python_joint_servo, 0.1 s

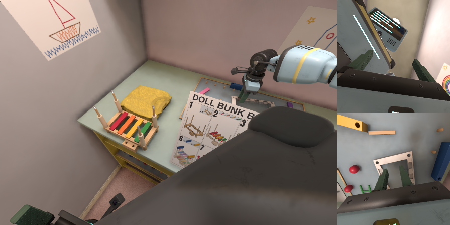R joints 101 84 -95 84 -89 74 -47, 407 -612 69, 0 1 -100, 72 -69 -1, 31. L joints 1 6 -28 126 164 -72 26, 225 92 306, 0 -20 98, 77 63 13, 110. Torso joints 443. Base. Head -30 50. Camera 160 -39 551, 56 -32 -76, -50 -87 0
right.servo_j([1.767, 1.473, -1.663, 1.462, -1.552, 1.286, -0.816])
right.gripper.move(0.031)
left.servo_j([0.009, 0.103, -0.481, 2.190, 2.861, -1.255, 0.460])
left.gripper.move(0.110)
torso.move(0.443)
base.move(0.000, 0.000, 0.000)
head.move(-0.525, 0.871)

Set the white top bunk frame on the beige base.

right.servo_j([1.735, 1.441, -1.645, 1.247, -1.501, 1.279, -1.008])
